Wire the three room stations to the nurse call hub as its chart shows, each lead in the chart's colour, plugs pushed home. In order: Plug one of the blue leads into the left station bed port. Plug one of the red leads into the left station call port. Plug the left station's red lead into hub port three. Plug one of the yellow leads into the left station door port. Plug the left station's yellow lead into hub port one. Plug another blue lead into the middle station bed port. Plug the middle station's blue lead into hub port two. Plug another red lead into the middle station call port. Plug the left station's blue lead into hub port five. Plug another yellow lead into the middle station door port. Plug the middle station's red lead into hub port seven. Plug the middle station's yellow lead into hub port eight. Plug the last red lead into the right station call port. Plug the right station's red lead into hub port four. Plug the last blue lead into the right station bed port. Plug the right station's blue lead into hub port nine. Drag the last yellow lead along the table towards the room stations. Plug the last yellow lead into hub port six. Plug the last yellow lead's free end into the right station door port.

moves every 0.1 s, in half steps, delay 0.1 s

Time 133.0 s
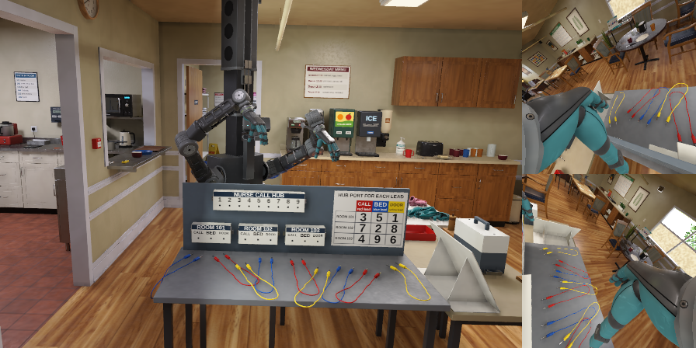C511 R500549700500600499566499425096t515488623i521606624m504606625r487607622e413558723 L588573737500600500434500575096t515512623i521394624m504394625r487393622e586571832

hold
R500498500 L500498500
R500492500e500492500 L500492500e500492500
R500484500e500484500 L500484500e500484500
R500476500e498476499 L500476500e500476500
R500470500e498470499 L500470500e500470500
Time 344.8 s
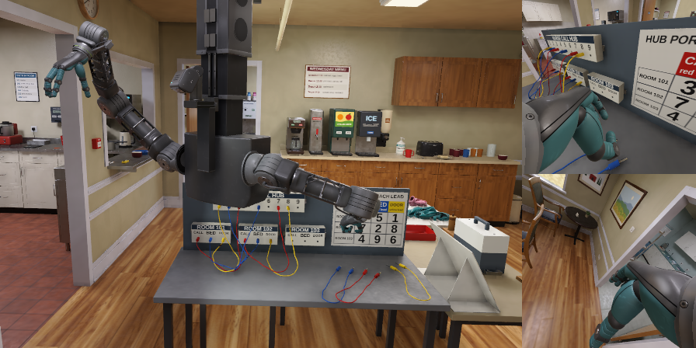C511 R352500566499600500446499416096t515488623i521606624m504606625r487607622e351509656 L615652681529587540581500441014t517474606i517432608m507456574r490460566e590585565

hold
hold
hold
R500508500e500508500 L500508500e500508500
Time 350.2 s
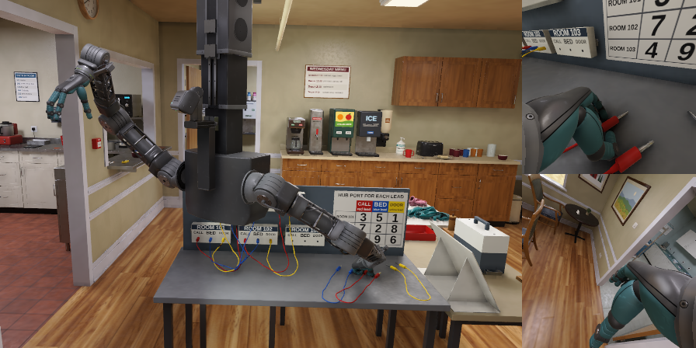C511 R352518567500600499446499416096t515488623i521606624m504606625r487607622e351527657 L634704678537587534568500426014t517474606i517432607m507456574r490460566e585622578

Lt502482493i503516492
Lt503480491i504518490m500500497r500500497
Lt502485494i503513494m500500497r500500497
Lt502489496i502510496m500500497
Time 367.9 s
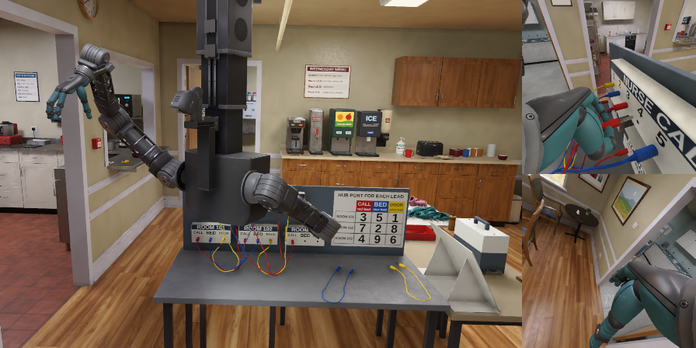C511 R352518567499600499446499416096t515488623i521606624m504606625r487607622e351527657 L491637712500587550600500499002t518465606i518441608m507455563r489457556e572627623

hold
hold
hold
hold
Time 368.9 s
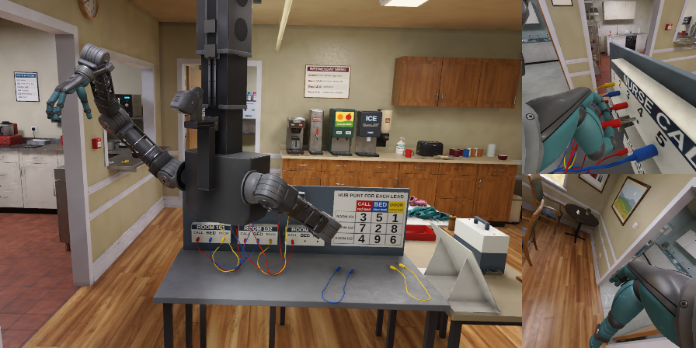C511 R352518567499600499446499416096t515488623i521606624m504606625r487607622e351527657 L491637712500587550600500500002t517465606i522441608m507455563r489457556e572627623

L505520504500488500500
L505520504500488500500
L504512508
L502506510
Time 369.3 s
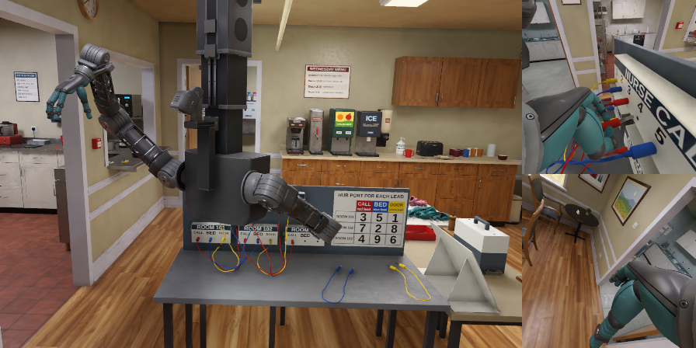C511 R352518567500600499446499416096t515488623i521606624m504606625r487607622e351527657 L492641713496587550600500508002t518465606i519441607m507455563r489457556e573628623

L500500510
L498500509
L499496507
L499492507t503488495i502512492
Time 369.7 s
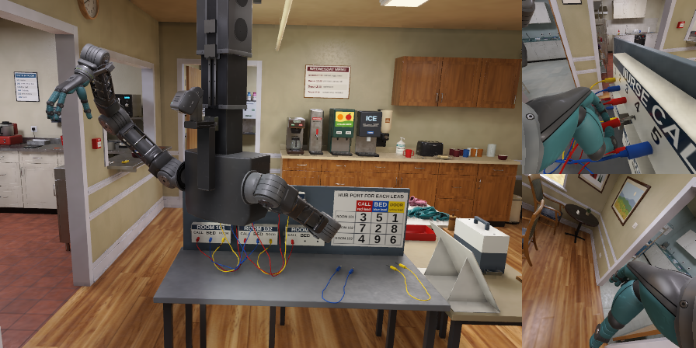C511 R352518566500600499446499416096t515488623i521606624m504606625r487607622e351527657 L492641714496587549600500508002t518465606i519441607m507455563r489457556e572628624

L501488508t503486494i502514491
L501488508t503484492i502516489
Lt504481490i501519486
Lt505480489i503520485
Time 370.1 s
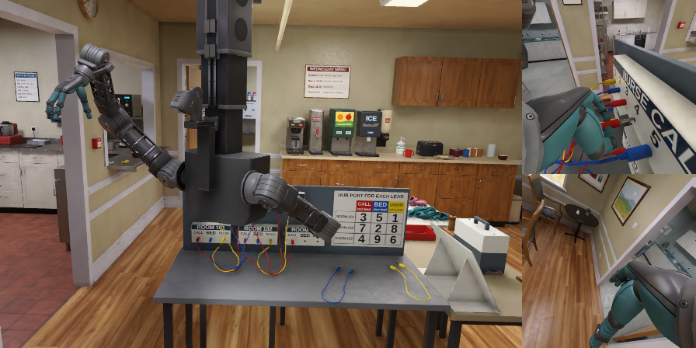C511 R352518566499600499446499416096t515488623i521606624m504606625r487607622e351527657 L492640715496587549600500508002t517465606i519441607m507455563r489457556e572627624

Lt505479488
hold
hold
hold
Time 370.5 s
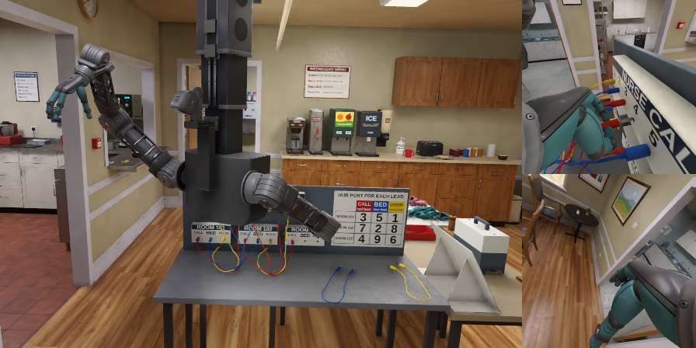C511 R352518567500600499446499416096t515488623i521606624m504606625r487607622e351527657 L492640715496587549600500508002t517465606i518441607m507455563r489457556e572627624

hold
hold
L500498497
L500496490
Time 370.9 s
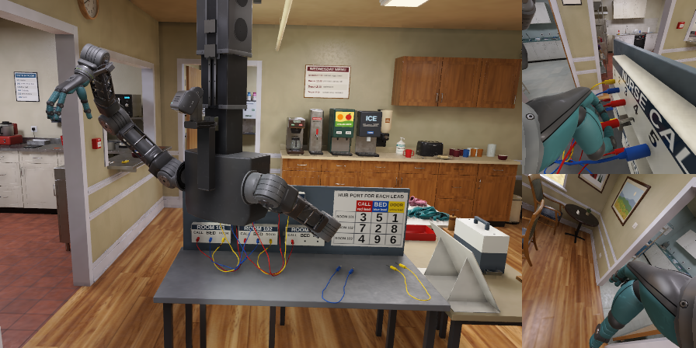C511 R352518567500600499446499416096t515488623i521606624m504606625r487607622e351527657 L492640715496587549600500508001t517464605i518441607m507455563r489457556e572627624

L503490487t505481491i505519486
L505486491t504486494i504516489m500500499r500499499
L505488497t503490496i502512492
Lt502492497i502511493
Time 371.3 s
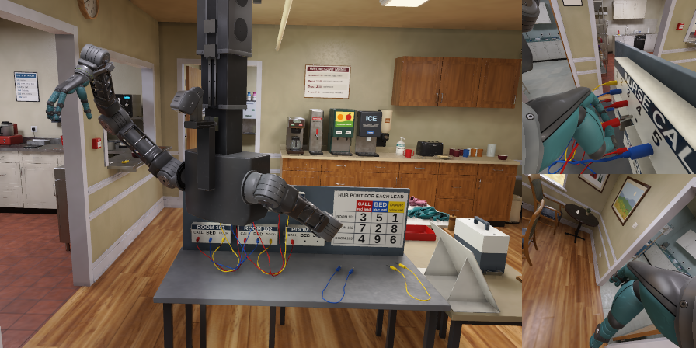C511 R352518567500600499446499416096t515488623i521606624m504606625r487607622e351527657 L493637713496587550600500508001t519465606i518441607m507455562r489457555e573626623

hold
hold
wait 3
L499506502500506500500
L495514503500514500500
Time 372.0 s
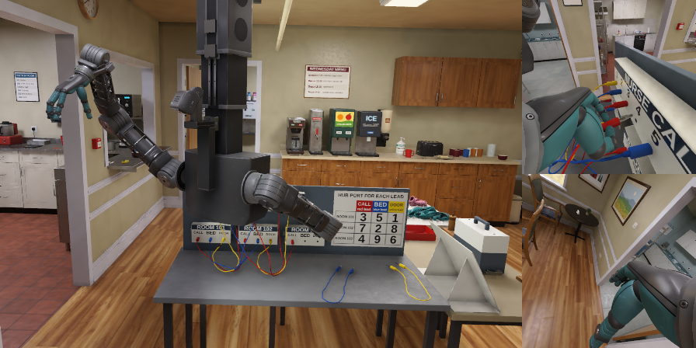C511 R352518567499600499446499416096t515488623i521606624m504606625r487607622e351527657 L493637713496587550600500508002t519465606i518441607m507455562r489456555e574626623

L493520505500518500500
L495518506500518500500
L498510506500512500500
L499504507
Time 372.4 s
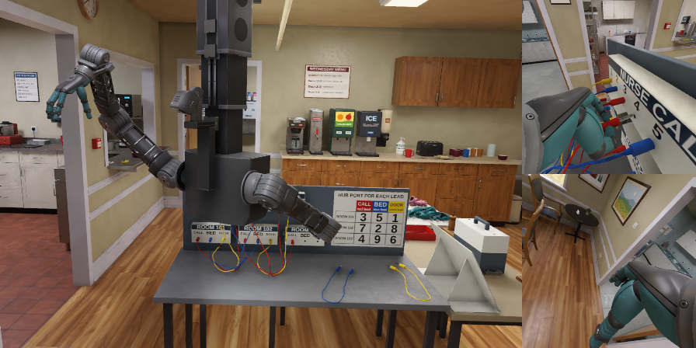C511 R352518567499600499446499416096t515488623i521606624m504606625r487607622e351527657 L492640714502587550600500497002t519465606i518441607m507455562r489456555e572628623

L500500510
L500500510
L499496507
L499492504
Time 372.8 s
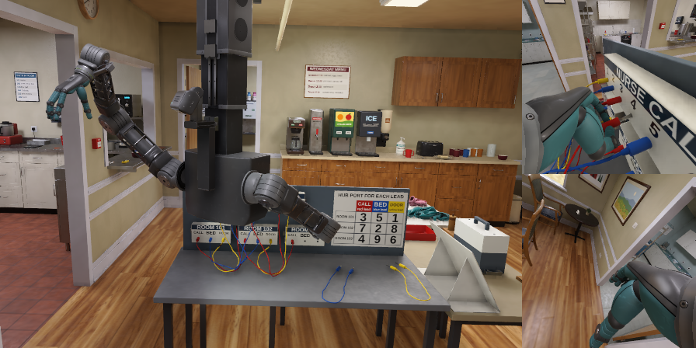C511 R352518567500600499446499416096t515488623i521606624m504606625r487607622e351527657 L492641715503587550600500495002t519465606i518441607m507455562r489456555e572628624

L500490503t502490496i503512492m500500501r500501501
L499490502t501491496i502511492
Lt501491497
L502496501t501489495i501514490
